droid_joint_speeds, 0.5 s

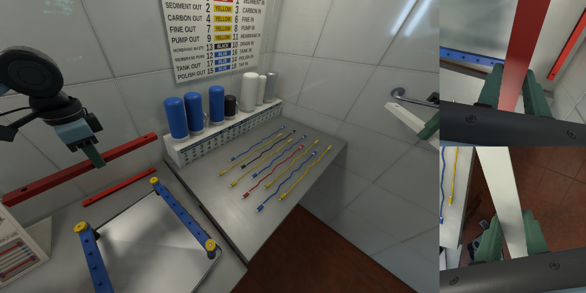R joints 136 68 -90 78 -86 114 28, 474 -527 404, 0 0 -100, -30 -95 0, 25. L joints 149 58 -115 109 110 -92 3, 448 318 344, 0 1 -100, 69 72 0, 25. Torso joints 442. Base. Head 0 40. Camera 179 0 614, 77 0 -64, 0 -100 0

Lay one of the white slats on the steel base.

[-0.01, 0.00, 0.00, 0.00, 0.00, 0.00, 0.00, 0.84, -0.34, 0.10, -0.24, 0.18, -0.38, 0.45, 0.06, 0.84, 0.001, 0.000, 0.000, 0.000, 0.00, 0.00]
